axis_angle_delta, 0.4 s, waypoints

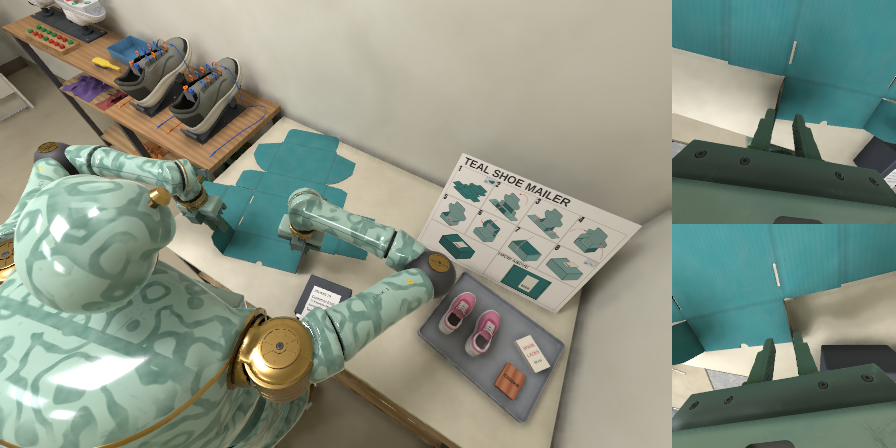R 404 -135 90, 0 17 -99, 5 -98 -17, 26. L 397 113 90, 0 -16 -99, 4 -99 16, 26. Base. Camera 69 -335 840, 50 14 -85, 30 -96 1

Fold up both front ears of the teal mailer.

right position: -0.3 5.9 -2.7; rotation: 1.00 0.06 0.00 17.1; gripper: 1.9
left position: 0.2 -5.9 -2.7; rotation: -1.00 -0.04 0.00 16.9; gripper: 1.9
base: 0.0 0.0 0.0
